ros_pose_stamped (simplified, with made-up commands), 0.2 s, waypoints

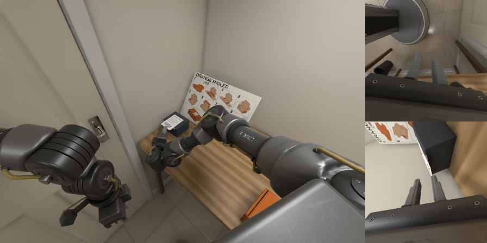R 665 -178 96, 86 -48 -15, -8 18 -98, 24. L 323 66 183, -9 -7 -99, 100 1 -9, 25. Base. Head -25 44. Camera 125 -35 694, 66 -30 -69, -42 -91 0
right_pose: {position: {x: 0.6653, y: -0.1777, z: 0.0961}, orientation: {x: -0.346, y: 0.676, z: -0.540, w: 0.362}}
right_gripper: {position: 0.0238}
left_pose: {position: {x: 0.3229, y: 0.0661, z: 0.1833}, orientation: {x: -0.703, y: -0.709, z: 0.057, w: 0.007}}
left_gripper: {position: 0.0246}
base: {forward: 0.0000, left: 0.0000, turn_left: 0.000}
head: {pan: -0.429, tilt: 0.764}

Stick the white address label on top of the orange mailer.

right_pose: {position: {x: 0.6795, y: -0.1853, z: 0.0849}, orientation: {x: -0.348, y: 0.676, z: -0.539, w: 0.363}}
left_pose: {position: {x: 0.3228, y: 0.0663, z: 0.1833}, orientation: {x: -0.703, y: -0.709, z: 0.057, w: 0.007}}
